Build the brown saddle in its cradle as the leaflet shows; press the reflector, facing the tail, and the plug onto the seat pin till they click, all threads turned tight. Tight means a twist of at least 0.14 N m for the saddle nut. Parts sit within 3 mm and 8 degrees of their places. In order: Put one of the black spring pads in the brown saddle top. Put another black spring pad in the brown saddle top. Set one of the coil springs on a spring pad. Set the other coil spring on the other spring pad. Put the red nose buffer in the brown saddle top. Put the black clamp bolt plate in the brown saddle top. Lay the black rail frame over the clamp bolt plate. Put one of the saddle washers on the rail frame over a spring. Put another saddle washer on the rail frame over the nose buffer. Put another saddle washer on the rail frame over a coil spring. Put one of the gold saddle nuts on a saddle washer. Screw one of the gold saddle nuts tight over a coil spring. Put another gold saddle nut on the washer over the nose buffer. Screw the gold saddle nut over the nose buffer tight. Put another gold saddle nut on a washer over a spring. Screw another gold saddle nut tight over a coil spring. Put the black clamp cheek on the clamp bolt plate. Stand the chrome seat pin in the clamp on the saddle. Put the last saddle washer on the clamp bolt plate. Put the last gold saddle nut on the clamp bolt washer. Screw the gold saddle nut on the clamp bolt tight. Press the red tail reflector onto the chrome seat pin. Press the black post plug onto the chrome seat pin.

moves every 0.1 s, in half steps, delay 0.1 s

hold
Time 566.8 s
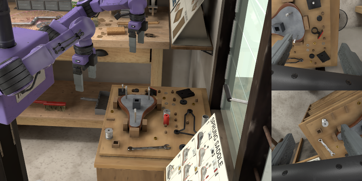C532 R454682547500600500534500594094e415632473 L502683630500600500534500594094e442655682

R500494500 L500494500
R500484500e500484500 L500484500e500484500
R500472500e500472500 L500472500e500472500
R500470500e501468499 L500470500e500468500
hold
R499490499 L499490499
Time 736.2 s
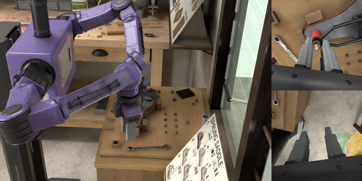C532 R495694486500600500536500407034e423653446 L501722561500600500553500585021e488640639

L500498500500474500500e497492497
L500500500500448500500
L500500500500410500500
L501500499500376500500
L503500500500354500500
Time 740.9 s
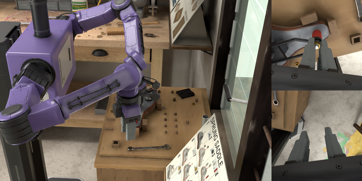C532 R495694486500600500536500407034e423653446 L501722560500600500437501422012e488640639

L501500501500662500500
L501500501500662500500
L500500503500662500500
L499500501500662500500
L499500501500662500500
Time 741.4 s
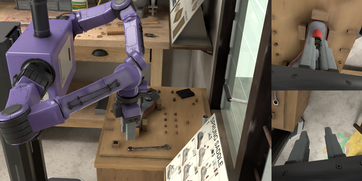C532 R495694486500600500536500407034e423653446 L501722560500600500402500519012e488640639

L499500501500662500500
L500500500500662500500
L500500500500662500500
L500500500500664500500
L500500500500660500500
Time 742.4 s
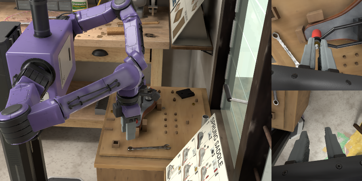C532 R495694486500600500536500407034e423653446 L501722561500600500548500587012e488640639

hold
hold
hold
L500500500500500500510
L500500500500500500508
hold
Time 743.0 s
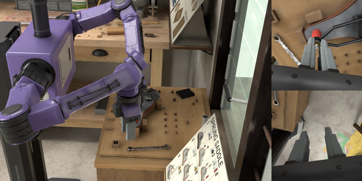C532 R495694486500600500536500407034e423653446 L501722561500600500552500585018e488640639

hold
L500500500500496500500
L500500500500476500500
L500500500500448500500e497494497
L500500500500410500500
L500498500500376500500
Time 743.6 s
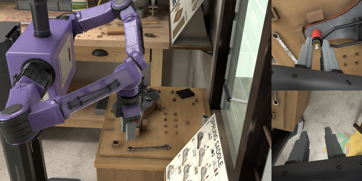C532 R495694486500600500536500407034e423653446 L501722560500600500543500590020e488640639

L499500501500354500500
L499500501500344500500
L499500501500340500500
L500500500500338500500
L500500500500338500500
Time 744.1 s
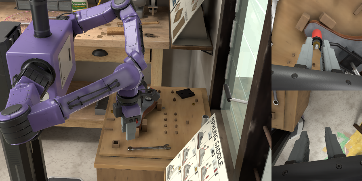C532 R495694486500600500536500407034e423653446 L501722561500600500454500589020e488640639

L500500500500338500500e500500500
L500500500500338500500
L500498500500338500500
L500500500500338500500
L500500500499338499500
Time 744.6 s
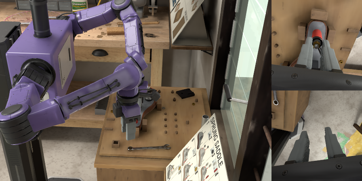C532 R495694486500600500536500407034e423653446 L501722561500600500400500501020e488640639

L501500501500336500500e499498501
L500500500500336500500
L501498501500338500500
L500500500500338500500
L500500500500338500500
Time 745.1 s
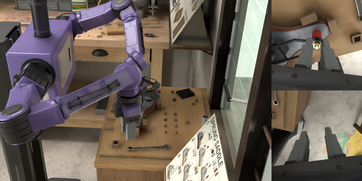C532 R495694486500600500536500407034e423653446 L501722561500600500454500411020e488640639

L499500501500338500500
L499500501500338500500
L500500500500338500500
L500500500501338501500
L500500500501342501500e500498497
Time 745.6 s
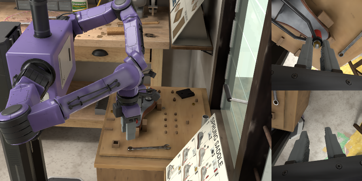C532 R495694486500600500536500407034e423653446 L501722561500600500557500418020e488641639

L500500500501362501500
L499500501500388500500
L499500501500428500500
L499500501500462500480
hold
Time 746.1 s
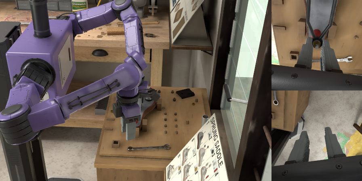C532 R495694486500600500536500407034e423653446 L501722561500600500600500491020e488641639

hold
hold
hold
hold
L500500500500522500500
L500500500500548500500
